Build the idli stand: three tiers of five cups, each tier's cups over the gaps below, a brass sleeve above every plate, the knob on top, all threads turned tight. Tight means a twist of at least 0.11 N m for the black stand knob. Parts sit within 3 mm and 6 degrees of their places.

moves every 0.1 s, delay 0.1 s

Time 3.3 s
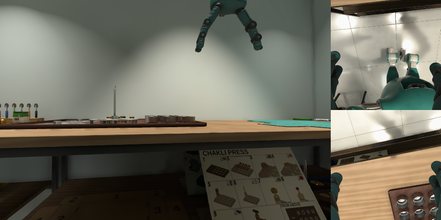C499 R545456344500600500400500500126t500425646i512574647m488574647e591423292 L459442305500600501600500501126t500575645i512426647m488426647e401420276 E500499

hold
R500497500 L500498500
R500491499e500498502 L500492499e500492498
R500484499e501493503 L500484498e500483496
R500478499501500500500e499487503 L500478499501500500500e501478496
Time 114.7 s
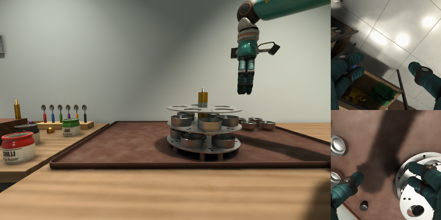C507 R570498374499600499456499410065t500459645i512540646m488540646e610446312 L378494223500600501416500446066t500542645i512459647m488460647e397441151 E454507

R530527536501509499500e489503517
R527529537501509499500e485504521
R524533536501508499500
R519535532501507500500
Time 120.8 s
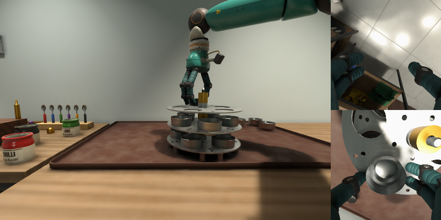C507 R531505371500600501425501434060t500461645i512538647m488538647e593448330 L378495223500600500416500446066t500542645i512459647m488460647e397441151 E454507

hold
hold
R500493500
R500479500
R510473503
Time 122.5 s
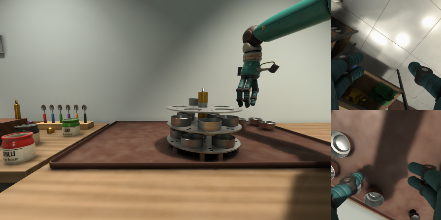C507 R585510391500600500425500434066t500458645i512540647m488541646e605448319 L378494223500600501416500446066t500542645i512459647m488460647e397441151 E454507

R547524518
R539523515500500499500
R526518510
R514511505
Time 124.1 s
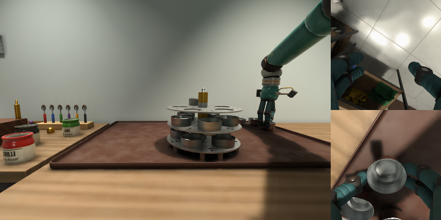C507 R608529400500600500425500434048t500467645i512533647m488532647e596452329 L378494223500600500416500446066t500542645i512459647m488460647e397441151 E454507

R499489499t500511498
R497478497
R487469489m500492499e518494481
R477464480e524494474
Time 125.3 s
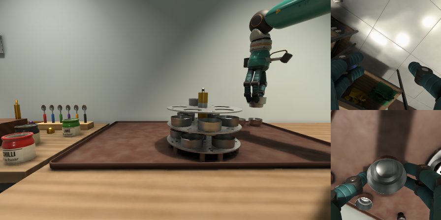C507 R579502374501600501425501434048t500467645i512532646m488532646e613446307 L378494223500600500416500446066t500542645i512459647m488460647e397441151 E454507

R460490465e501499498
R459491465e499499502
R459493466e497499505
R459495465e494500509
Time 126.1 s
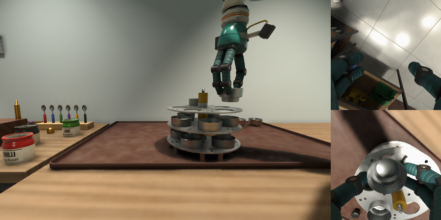C507 R544497343501600501425501434048t500467645i512532646m488532646e610446311 L378495223500600500416500446066t500542645i512459647m488460647e397441151 E454507

R496506497499500501500
hold
hold
hold
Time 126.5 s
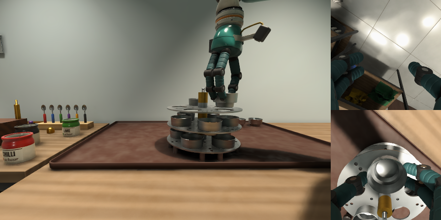C507 R541500340500600500425500434048t500467645i512532646m488532646e609445312 L378494223500600500416500446066t500542645i512459647m488460647e397441151 E454507

R500501501
R500501503
R501502503
R501504501
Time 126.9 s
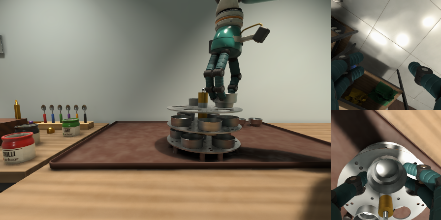C507 R541500341500600500425500434048t500467645i512532646m488532646e609445312 L378494223500600500416500446066t500542645i512459647m488460647e397441151 E454507

R500505500
R500505500
R500505500
R500505500
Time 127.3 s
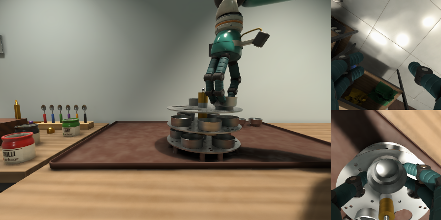C507 R541502341500600500425500434048t500467645i512532646m488532646e609445312 L378494223500600500416500446066t500542645i512459647m488460647e397441151 E454507

R500504500
R500504500
R500504500
hold
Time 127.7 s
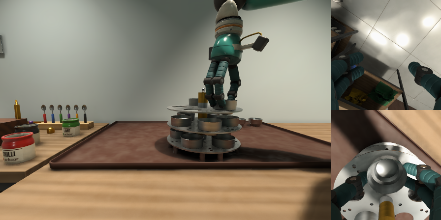C507 R541505341500600500425500434048t500467645i512532646m488532646e609445312 L378494223500600500416500446066t500542645i512459647m488460647e397441151 E454507

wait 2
Rt500506499i500495499m500495499
Rt500501500i500499500m500499500
Rt500499500i500501500m500501500
Rt500498500i500503500m500503500
Rt500497500i500504500m500504500
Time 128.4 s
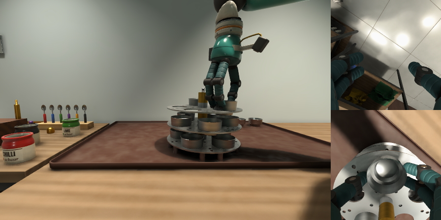C507 R541505341500600500425500434050t500466645i512533646m488532646e609445312 L378495223500600500416500446066t500542645i512459647m488460647e397441151 E454507

Rt500493500i500507500m500507500
Rt500493500
Rm500505500
hold
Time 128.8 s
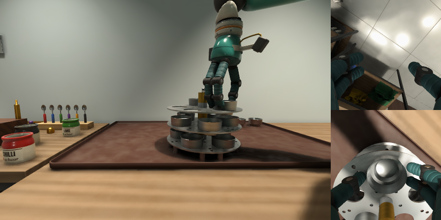C507 R541505341500600500425500434063t500460645i512540646m488539646e609445312 L378494223500600500416500446066t500542645i512459647m488460647e397441151 E454507

hold
R500494500
R500483500
R504478507
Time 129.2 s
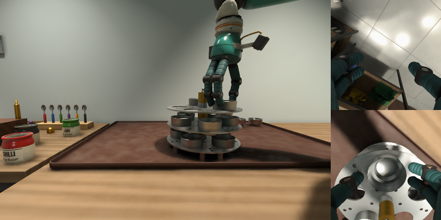C507 R541502341500600500425500434065t500458645i512541646m488541646e609445312 L378494223500600500416500446066t500542645i512459647m488460647e397441151 E454507

R514481523502500502500
R523489536504500503500e507503491
R528500542504500504500e507505492
R529507544505500504500e505503493
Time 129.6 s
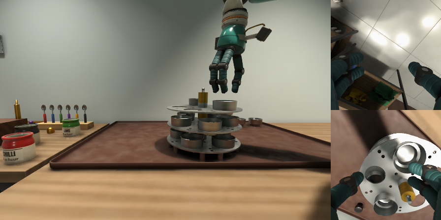C507 R549496355495600504425499434065t500458645i512541646m488541646e611446309 L378494223500600500416500446066t500542645i512459647m488460647e397441151 E454507

R529510545505500504500e503502496
R529511545505500504500e501502500
R529512545506500503500e499502503
R529514544506500503500e498503505
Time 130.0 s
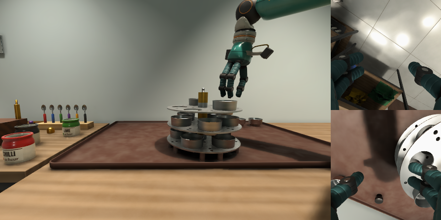C507 R561500373490599510425499434065t500458645i512541646m488541646e612447308 L378494223500600501416500446066t500542645i512459647m488460647e397441151 E454507

R528514543505500504500e496504509
R527514544506501504500e494504512
R527516544506501503500e491505515
R528517543505500503500e488506518
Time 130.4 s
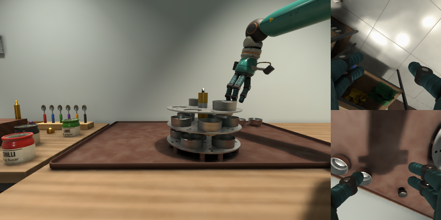C507 R573507392484597517425499434065t500458645i512541646m488541646e610448312 L378495223500600500416500446066t500542645i512459647m488460647e397441151 E454507

R528518543505500504500
R526520543505500504500
R525524541505500503500
R521522534505500502500
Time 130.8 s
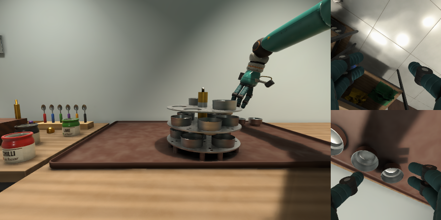C507 R585515411478595523425499434065t500458645i512541646m488541646e602450322 L378494223500600501416500446066t500542645i512459647m488460647e397441151 E454507

R512517521504501501500
R505512509
hold
hold
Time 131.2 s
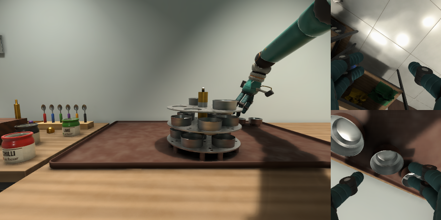C507 R590522419477593527425500434065t500458645i512541646m488541646e594453331 L378494223500600500416500446066t500542645i512459647m488460647e397441151 E454507

hold
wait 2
R499501500
hold
hold
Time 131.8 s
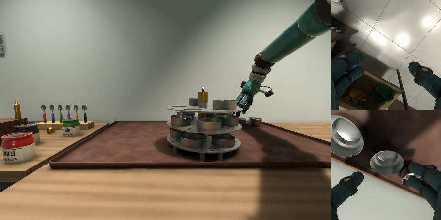C507 R589522419477593527425500434065t500458645i512541646m488541646e594453331 L378494223500600500416500446066t500542645i512459647m488460647e397441151 E454507

hold
R500511499t500508500i500492500m500492500
R500520498t500512500i500488500m500488500
R500519498t500508500i500492500m500492500
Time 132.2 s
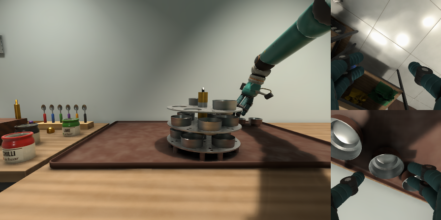C507 R589525419477593527425500434059t500462645i512538646m488538646e594453331 L378494223500600500416500446066t500542645i512459647m488460647e397441151 E454507

R501512499i500497500m500497500
R500507499t500506499i500497500m500497500
R500503500i500497499m500495499
Rt500509498i500495499m500492499
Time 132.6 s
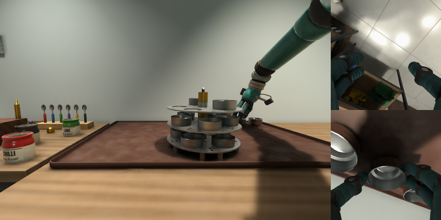C507 R590530418477593527425500434050t500466645i512532647m488534647e593454332 L378494223500600500416500446066t500542645i512459647m488460647e397441151 E454507

R499498500t500509498i500494499m500491499
R498487499t500510498i500494499
R496473497500499501500t500511498i500493499m500490498
R487463489500496501500t500512498i500492499
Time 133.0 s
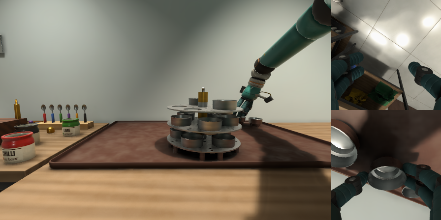C507 R589526418477593527425500434049t500467645i512532646m488533647e594453331 L378494223500600500416500446066t500542645i512459647m488460647e397441151 E454507

R477459482499493500500
R472459477500492500500
R468463474500491500500
R465467472500490500500
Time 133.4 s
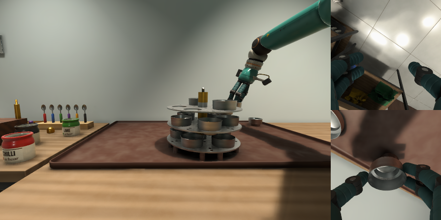C507 R579508410474593525432500427048t500467645i512531646m488533647e602450323 L378494223500600500416500446066t500542645i512459647m488460647e397441151 E454507

R464471471499490501500
R463474470499490501500
R462475469499489500500
R461477469500489500500
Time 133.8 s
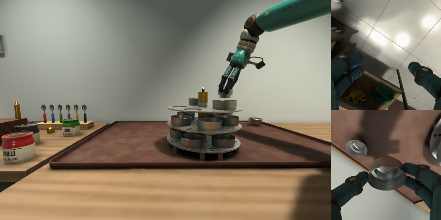C507 R563495396471593520444500417048t500467645i512532646m488533647e607447316 L378494223500600500416500446066t500542645i512459647m488460647e397441151 E454507

R460479468500489501500
R459482467499489501500
R459484467499489500500e497502505
R458488467499488500500e495502508
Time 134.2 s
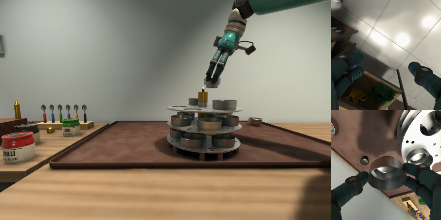C507 R545487382468593515458501409048t500467645i512532646m488533647e607446315 L378494223500600500416500446066t500542645i512459647m488460647e397441151 E454507

R457492467499488501500e494501509
R457499466499488501500e492500510
R459507467500489501500e491500510
R465521471500490500500
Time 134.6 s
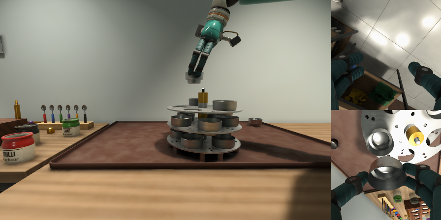C507 R526485367466593509475500403048t500467645i512532646m488533647e605446318 L378495223500600500416500446066t500542645i512459647m488460647e397441151 E454507

R472532478500492500500
R484533487499495501500
R495525495
R500513499
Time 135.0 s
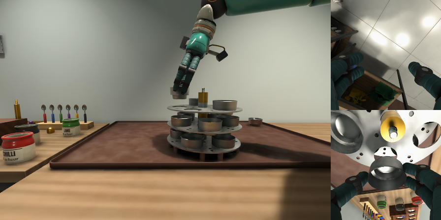C507 R516497358465593505485500401048t500467645i512532646m488533647e602446321 L378494223500600500416500446066t500542645i512459647m488460647e397441151 E454507

hold
hold
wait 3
R500499501
hold
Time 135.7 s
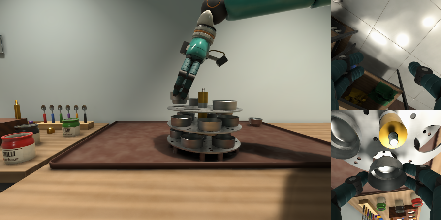C507 R516499358464593505485500401048t500467645i512532646m488533647e602446321 L378494223500600500416500446066t500542645i512459647m488460647e397441151 E454507

hold
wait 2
R501502501501500499500
R501504501
R500506500
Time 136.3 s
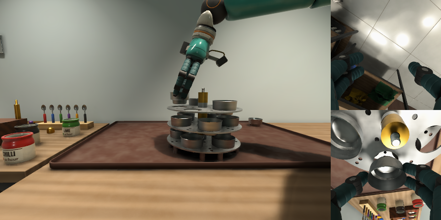C507 R516500359465594506485501401048t500467645i512532646m488533647e602446321 L378494223500600500416500446066t500542645i512459647m488460647e397441151 E454507

R500506500
R500505500
R500505500
R500505500
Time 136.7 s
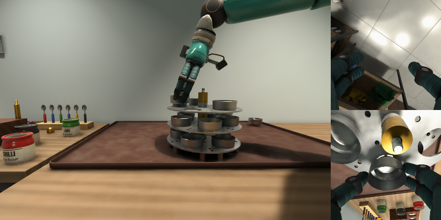C507 R516502359465594506485501401048t500467645i512532646m488533647e602446321 L378494223500600500416500446066t500542645i512459647m488460647e397441151 E454507

R500505500
R500505500
R500504500
R500502500
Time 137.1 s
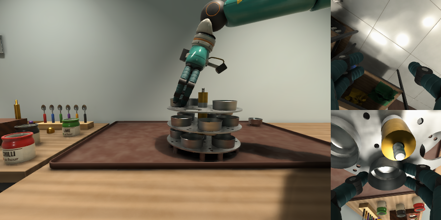C507 R516504359465594506485501401048t500467645i512532646m488533647e602446321 L378494223500600500416500446066t500542645i512459647m488460647e397441151 E454507

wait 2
Rt500506499i500496499m500495499
Rt500500499i500499500m500499500
Rt500498500i500502500m500501500
Rt500497500i500503500m500503500
Rt500497500i500504500m500504500
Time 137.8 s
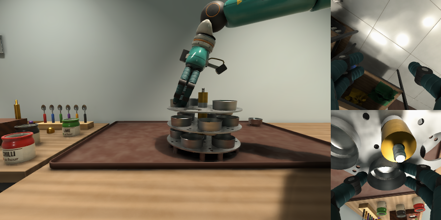C507 R516505359465594506485501401052t500465645i512533647m488534647e602446321 L378494223500600500416500446066t500542645i512459647m488460647e397441151 E454507

Rt500493500i500508500m500507500
Rt500494500m500505500
Rt500496500
hold
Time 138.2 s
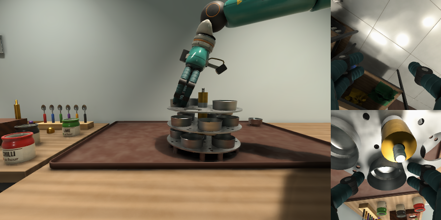C507 R516505359465594506485501401064t500459645i512540647m488540647e602446321 L378494223500600500416500446066t500542645i512459647m488460647e397441151 E454507

hold
R500494500
R500483500
R504473504500501500500
R511466513500502500500e502503499
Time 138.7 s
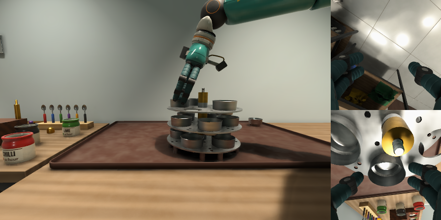C507 R516501359465594506485501401065t500458645i512541646m488540647e602446321 L378494223500600500416500446066t500542645i512459647m488460647e397441151 E454507

R521472523500504500500
R529488532500505500500
R534502537500506500500
R534509537500507500500
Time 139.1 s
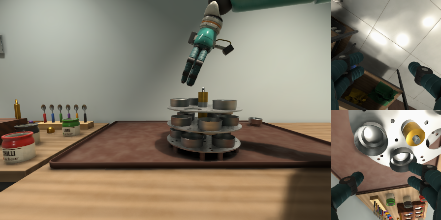C507 R527490371465594508479500402065t500458645i512541646m488540647e604446319 L378494223500600501416500446066t500542645i512459647m488460647e397441151 E454507

R534513537500507500500
R534516537500506500500e499503503
R533518536501506500500e498504505
R532519535501506500500e495503507
